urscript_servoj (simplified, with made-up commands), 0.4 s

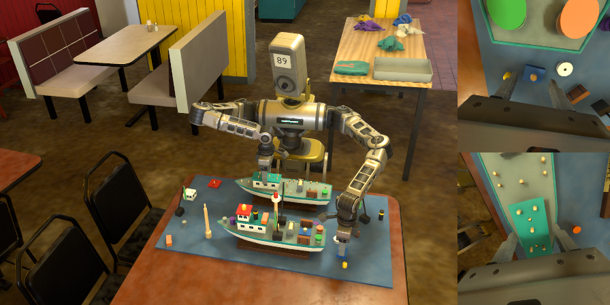R joints 114 29 -106 127 -75 75 4, 302 -69 136, 0 -1 -100, 100 0 0, 71. L joints 97 34 -114 62 -75 75 -72, 569 273 53, 0 0 -100, -99 12 0, 63. Torso joints 315. Base. Camera 1723 229 1212, -80 -26 -55, -27 96 -6
right: servoj([1.9916, 0.5002, -1.8419, 2.2177, -1.3102, 1.3133, 0.0636])
right: rq_move(90)
left: servoj([1.6876, 0.5889, -1.9877, 1.0753, -1.3118, 1.3105, -1.2540])
left: rq_move(109)
set_torso([0.315])
set_base([0.000, 0.000, 0.0000])

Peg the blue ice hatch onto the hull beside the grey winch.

right: rq_move(89)
left: servoj([1.6262, 0.5726, -1.9920, 1.0489, -1.3275, 1.2580, -1.2587])
left: rq_move(110)
